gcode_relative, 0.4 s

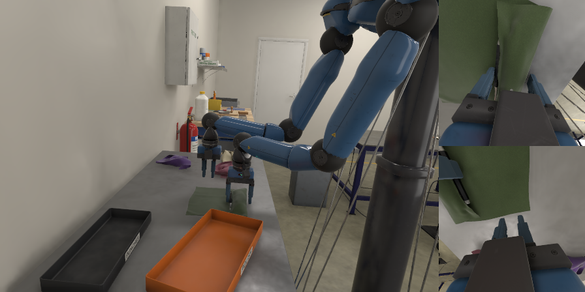R 529 -207 67, 0 0 -100, 100 -2 0, 26. L 399 -90 17, 0 0 -100, -100 2 0, 73. Base. Camera 442 892 469, 4 -97 -24, -100 -6 5

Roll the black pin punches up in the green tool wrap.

T2 G91 G1 X-4.0 Y-0.1 Z-0.6 A0.0 B0.0 C0.0 S67.5
